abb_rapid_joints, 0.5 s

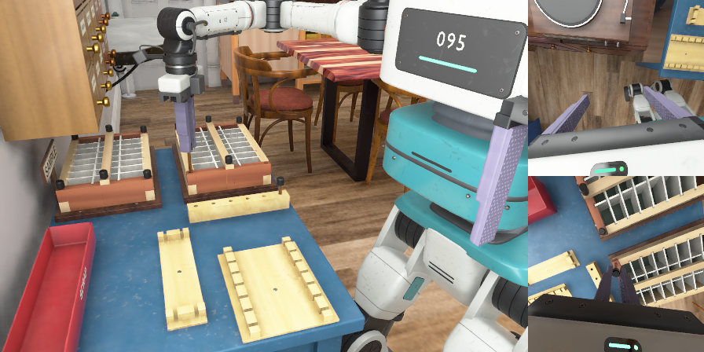R joints 86 80 -85 105 -90 91 67, 403 -439 883, 0 0 -100, -68 -73 0, 17. L joints 111 69 -82 124 112 -108 59, 330 290 1029, 0 0 -100, 0 -100 0, 128. Torso joints 316. Base. Camera 676 406 1263, -43 -77 -47, -87 49 0
T_ROB_R: MoveAbsJ [85.6,80.5,-84.9,104.6,-90.5,90.8,67.2], vmax, fine, tool0;
T_ROB_R: g_MoveTo 16.6;
T_ROB_L: MoveAbsJ [110.6,69.2,-82.0,124.4,112.3,-107.8,59.3], vmax, fine, tool0;
T_ROB_L: g_MoveTo 128.0;
Set_torso [316.3];
Set_base [0.0,0.0,0.0];

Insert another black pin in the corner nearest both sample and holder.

T_ROB_R: MoveAbsJ [81.4,80.3,-86.8,104.3,-92.7,85.0,67.3], vmax, fine, tool0;
T_ROB_R: g_MoveTo 7.6;
Set_base [-0.1,0.0,0.0];
